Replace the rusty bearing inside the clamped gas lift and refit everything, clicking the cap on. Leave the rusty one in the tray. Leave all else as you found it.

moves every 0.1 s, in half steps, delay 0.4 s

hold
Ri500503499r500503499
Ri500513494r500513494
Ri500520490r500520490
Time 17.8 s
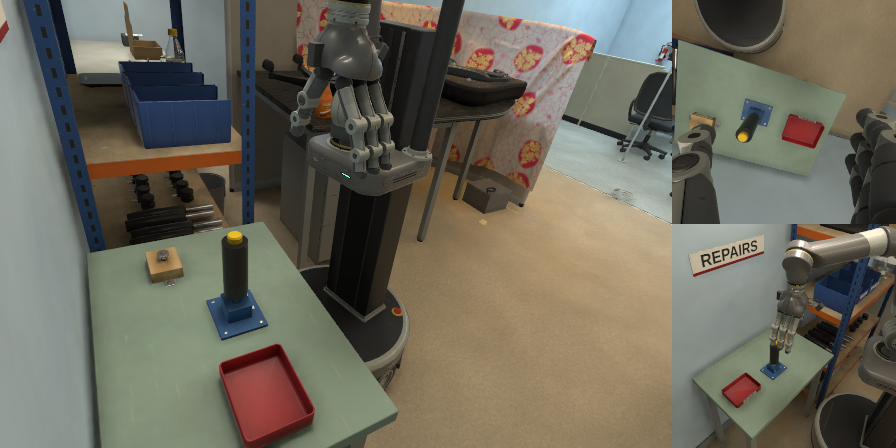C532 R508562408500600500570500429152t500408676i530590678m500590678r470590678e515486506

Ri500528482r500528482
Ri500522485r500522485
Ri500515489r500515489
Ri500507494r500507494
hold
Rt500501500m500499500
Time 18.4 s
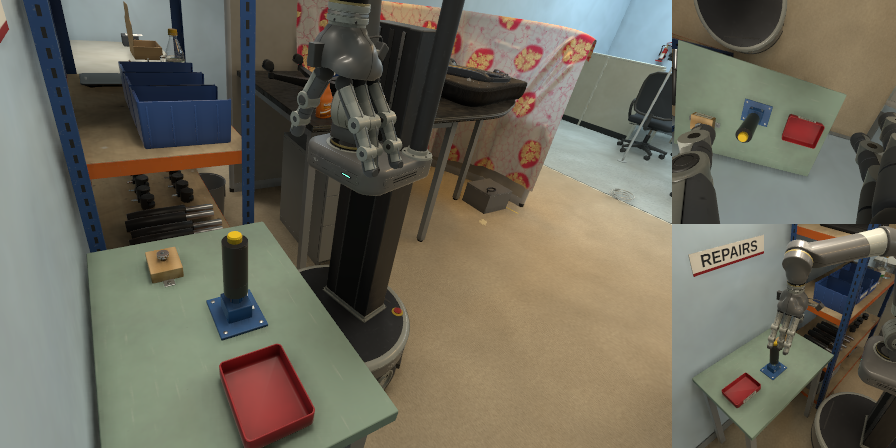C532 R508562408500600500570500428152t500407676i530614666m500590678r470614666e515486506

R493502499t500509500m500491500
R482508500t500512500m500488500
R469520499500498500500t500511500m500489500
R459532499t500509499m500490499
R449546498500496500500t500508499m500489499
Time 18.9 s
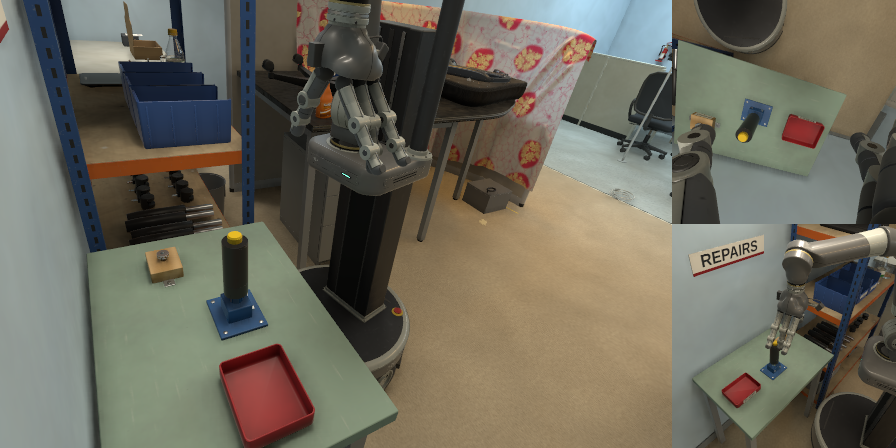C532 R508562408500600500570500429152t500408676i530621660m500589678r470621660e515486506

R439558497500494500500t500507500m500489500
R436566497500494500500t500506500m500488500
R436570497499494502500t500507500m500488500
R436572497499492502500t500508500m500488500
R438572499500492500500t500508500m500488500
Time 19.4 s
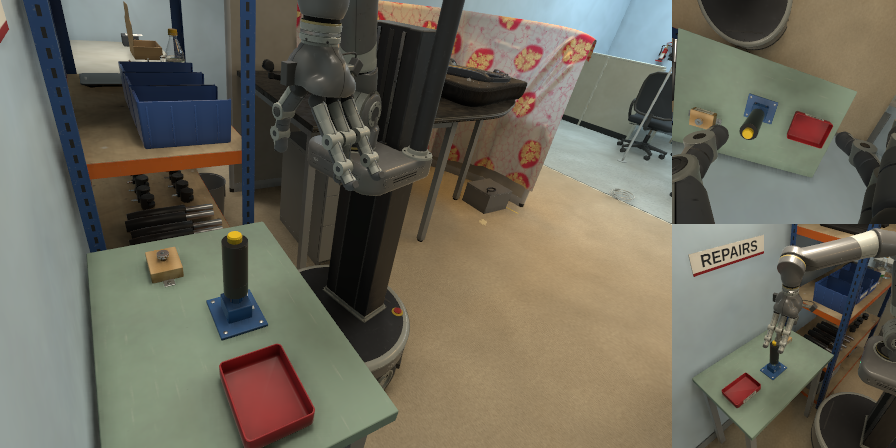C532 R497570407500600500572500430123t500424676i530621660m500570678r470621661e513487504

R438572499500494500500t500509500m500488499
R440570499497494500500t500509500m500488494
R446562498497494500500t500509499m500488488
R453552499t500510500m500487484
R464538498499498502500t500510500m500489488
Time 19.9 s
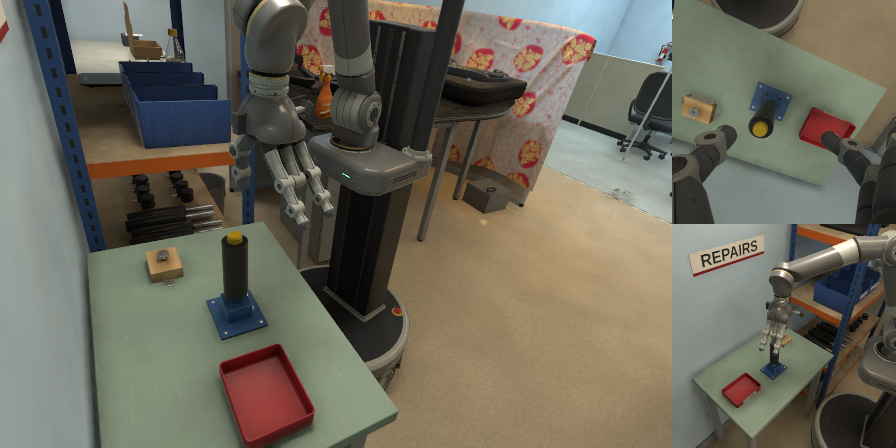C532 R479590406500600501576500435096t500434676i530621661m500552678r470621661e504491498

R476526500t500510499m500491493
R486514501t500511492m500498498
Rt500512487m500497499
Rt500512484m500498500
Rt500512488
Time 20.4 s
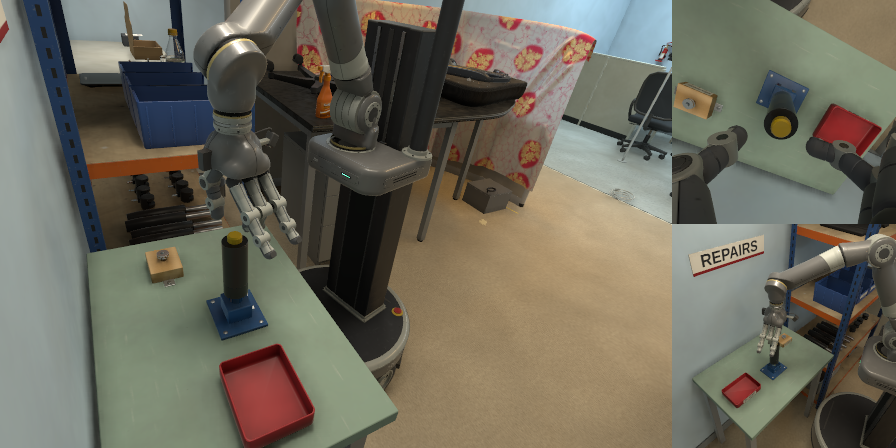C532 R466605406501600500579500438063t500446676i530621661m500532661r470621661e495496492

R500500500t500509493
Rt500503502i500503497m500494498r500503497
Rt500494504i500504496m500499500r500504496
Rt500498500m500501500
R500502500t500501498e509500492
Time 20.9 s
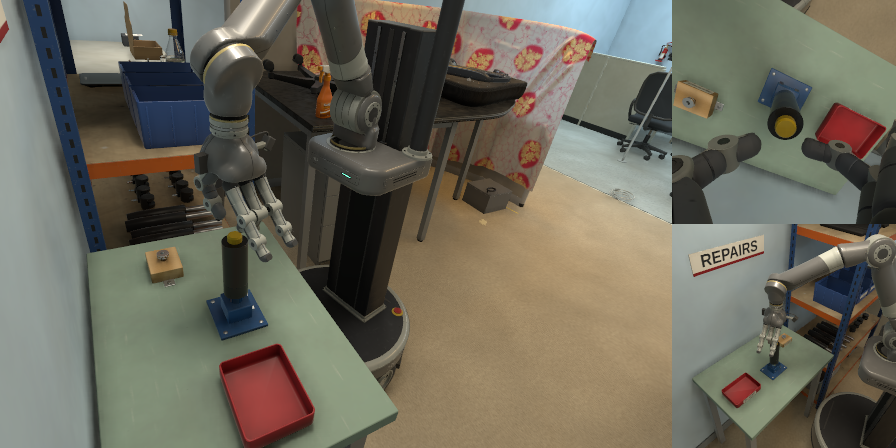C532 R465606406500600500579500438040t500465659i530621661m500529660r470621661e494496491

R502504501503500500500e519498487
Re525498487
R500500500500500500500t500505498i500504496m500496499r500504496e525498490
R500498500t500503499i500505496m500500501r500505496e523498491
R500496500e521498491
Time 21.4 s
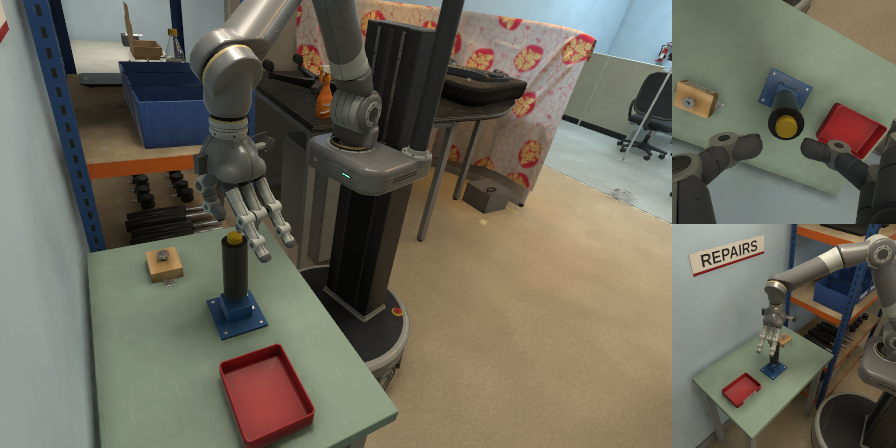C532 R465606406500600500579500438039t500466659i530620661m500528660r470620661e495496491

Rm500502501e515498495
R498498499m500501500
hold
hold
Ri500502498r500502498
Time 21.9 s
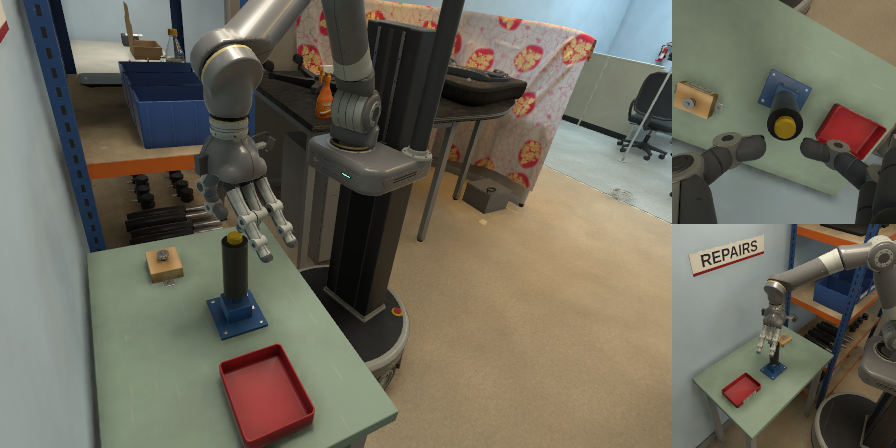C532 R465606406500600500579500438035t500469657i530622659m500527660r470622659e501496488

hold
R503506503
R507518504i500503497r500503497
R509526502i500503497
R506528500
R502524501
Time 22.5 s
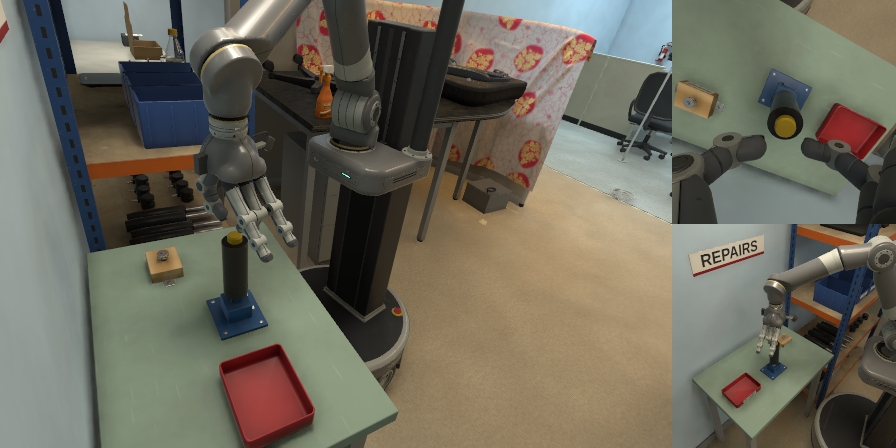C532 R465606406500600500579500438035t500470657i530623659m500528660r470623659e502496487

R499518502
R499512502
R500506500
hold
hold
